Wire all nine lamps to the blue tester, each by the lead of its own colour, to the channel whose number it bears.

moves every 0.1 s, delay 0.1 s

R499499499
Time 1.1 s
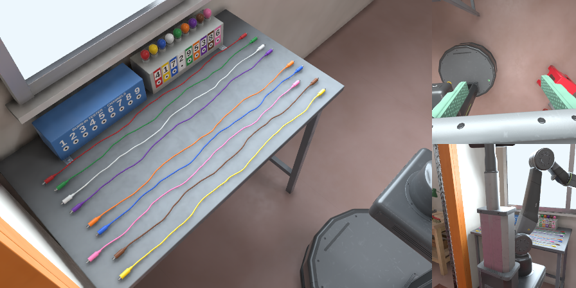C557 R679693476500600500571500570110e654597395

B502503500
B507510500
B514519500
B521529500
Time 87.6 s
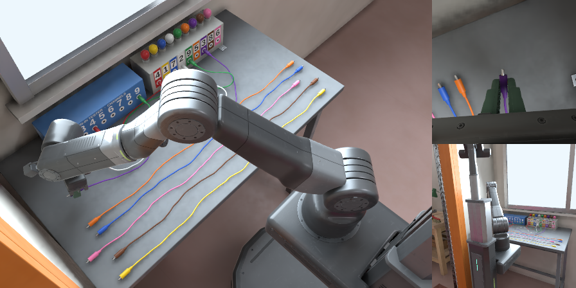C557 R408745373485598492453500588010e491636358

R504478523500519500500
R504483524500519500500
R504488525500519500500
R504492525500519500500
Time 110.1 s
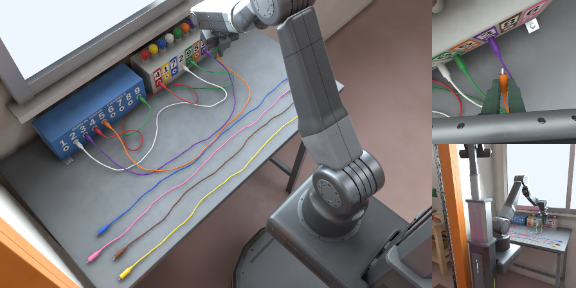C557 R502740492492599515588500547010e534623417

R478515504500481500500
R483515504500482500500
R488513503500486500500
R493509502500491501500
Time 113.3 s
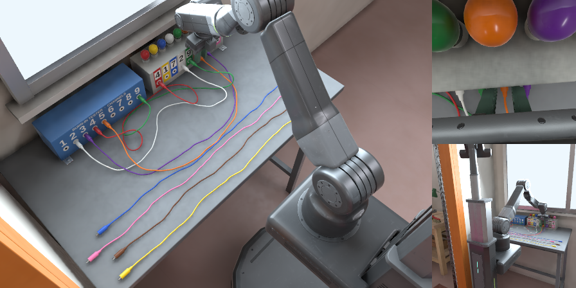C557 R490748497488598513571500571024e527633423

R501499499500501500500
R506492499500505500500
R513483499500510500500
R520478498500514500500
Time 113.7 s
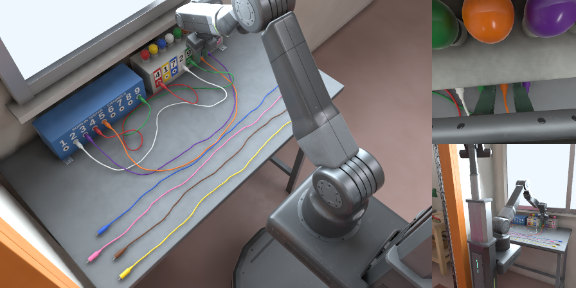C557 R491747497488598513573500568024e528632422

R525478497500517500500
R530482497500519500500
R533487497500520500500
R537492497500520500500
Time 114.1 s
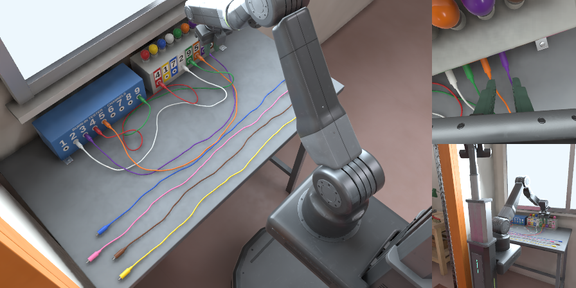C557 R501738496492598515587500549024e534624418

R539496497500519500500
R541498497500519500500
R543499497500519500500
R545500497500519499500
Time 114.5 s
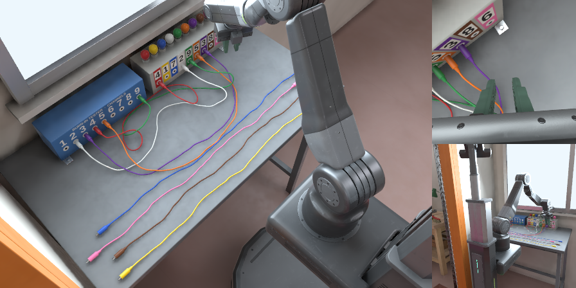C557 R518736495496598517598500522024e541619417

R545501497500519499500
R544502496500519500500
R544502496500519500500
R544502496500519500500
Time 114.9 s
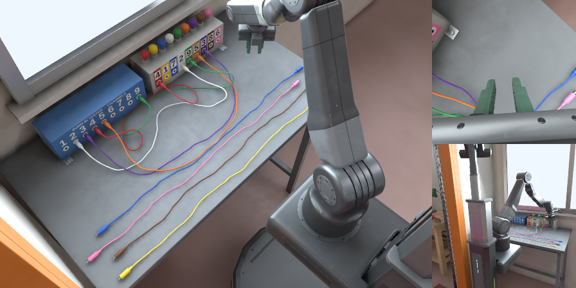C557 R537737494501599517600500493024e549616417

R543502497501519499500
R541503497501519499500
R538505496500519500500
R534506497500519500500
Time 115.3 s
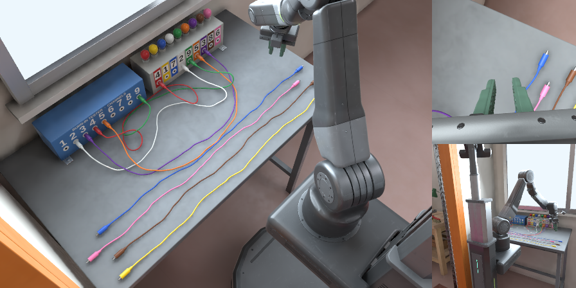C557 R555738493506598517594500466024e556615418

R532507497500519500500
R528507497500520499500
R524507497500519499500
R518506498500515500500
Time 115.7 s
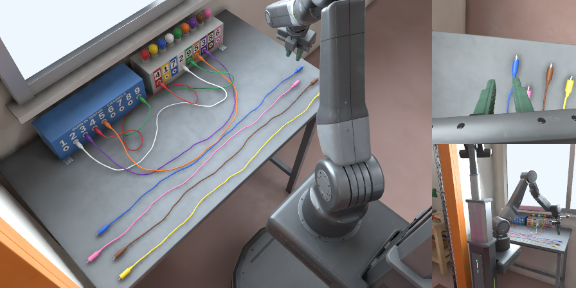C557 R569741492510598514580500440024e562616421

R513505498500511500500
R507502499
R502500499
R500499499501500500500
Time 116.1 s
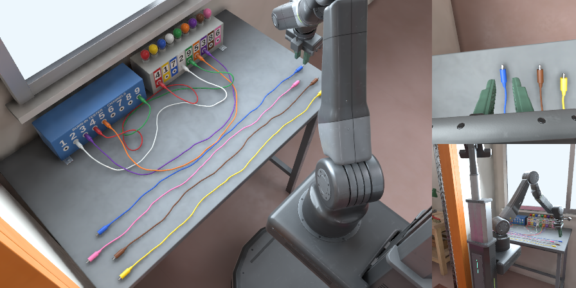C557 R575744491513599512569500428024e564617423

hold
hold
R499510498500499500500
R499521498500498500500
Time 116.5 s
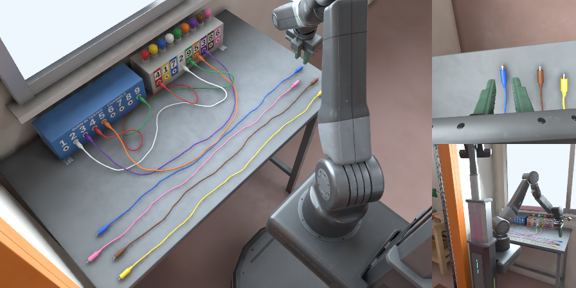C557 R575744492513598512569500427024e564617423

R499525499
R499522499500499500500
R500516499
R500510498
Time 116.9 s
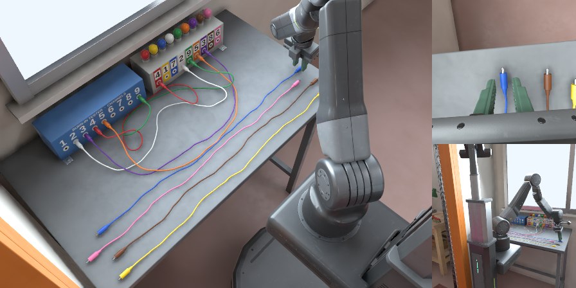C557 R575753492513598512570500429024e562622428

R500504499
hold
hold
R500499498500500500476
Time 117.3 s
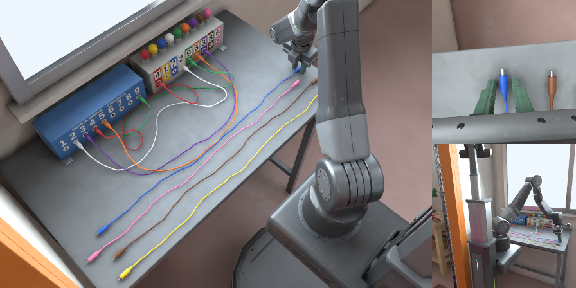C557 R575756492512598512570500429024e562624430

hold
hold
R500499499
hold
hold
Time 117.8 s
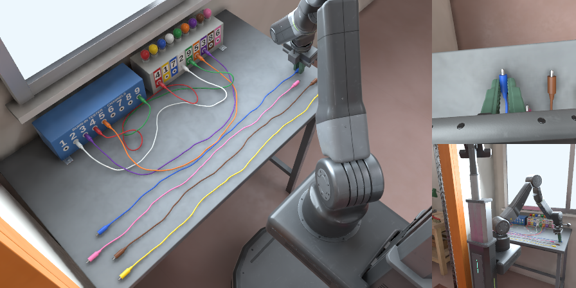C557 R575757491512598512570500429010e562624430

R500497499500499500500
R499491500500495500500
R497483500500491500500
R492476500500486500500
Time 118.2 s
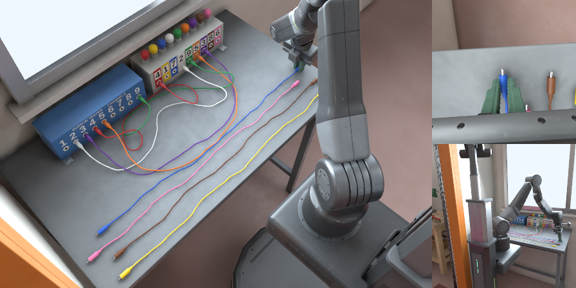C557 R574754492512599512574500433010e562623429

R488472500500483500500
R481472500500481500500
R474474500500481500500
R463478499500481500500
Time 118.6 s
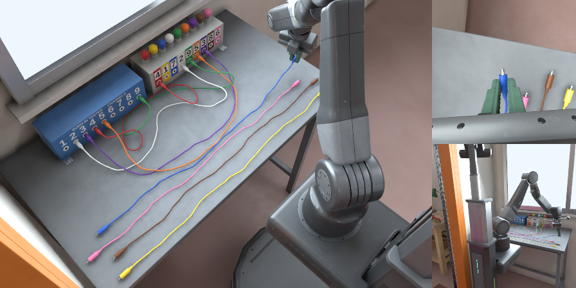C557 R568743492508598515589500453010e562617422

R454483498500481500500
R448489495500481500500
R446492492500481501500
R446494490500481501500
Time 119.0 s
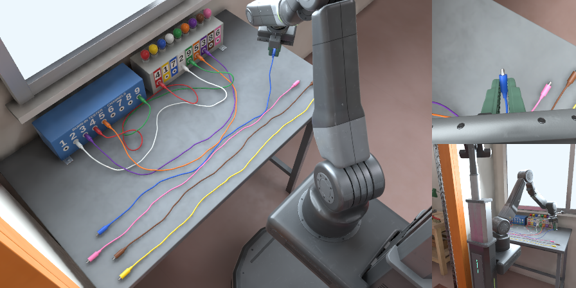C557 R548737491504598517598499480010e555615417

R446496489500481500500
R446498488500481500500
R446499488500481501500
R446499487500482501500
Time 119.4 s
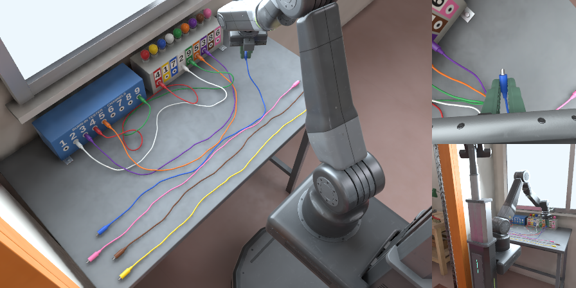C557 R524736487499598517600499508010e545615413

R446499486500481501500
R446500486500481500500
R447502486500481500500
R448506487500481501500
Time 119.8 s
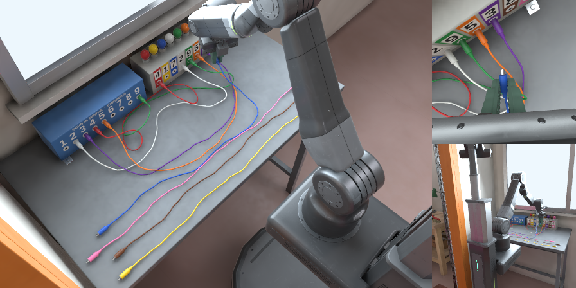C557 R498736481494599516592499539010e533618409

R450510487500481501500
R455517489500481501500
R463522491500482500500
R476521495500485500500
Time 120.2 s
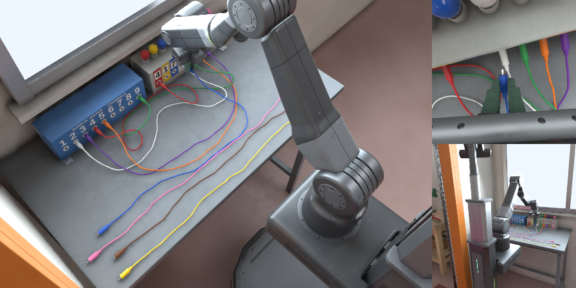C557 R480742477490599514580500560010e525623409

R486516497500489501500
R494509498
hold
R501499500500500500500
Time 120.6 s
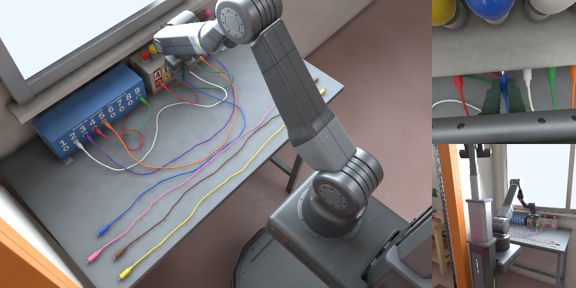C557 R475748476488598512571500570010e519628411

hold
hold
R499499501
R498499504
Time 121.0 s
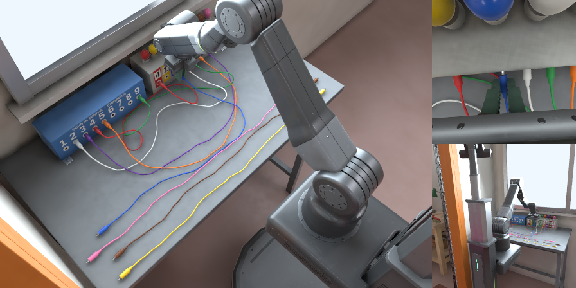C557 R474748477488598512571500570010e519629411

R497499505
R496499505
R495499504
R494499506
